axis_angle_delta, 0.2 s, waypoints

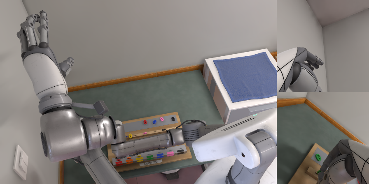R 669 -12 41, 0 0 -100, 85 -53 0, 0, tips 18 43 122, 19 58 124, 7 47 75, -11 44 68. L 504 148 852, 76 -62 -17, -35 -19 -92, 104, tips 9 10 133, 25 -112 135, 6 -113 135, -11 -113 131. Base. Camera -7 313 1235, 52 -39 -76, -66 -75 -8

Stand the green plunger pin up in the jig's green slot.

right position: -1.3 -0.4 1.1; rotation: -0.61 0.60 -0.52 0.1; thumb: 0.0 0.5 -0.2; index: 0.0 -0.3 -0.2; middle: 0.0 0.0 -0.3; ring: 0.0 0.0 -0.2
left position: 0.0 0.0 0.0; rotation: 0.98 -0.07 0.16 0.1
base: 0.0 0.0 0.0
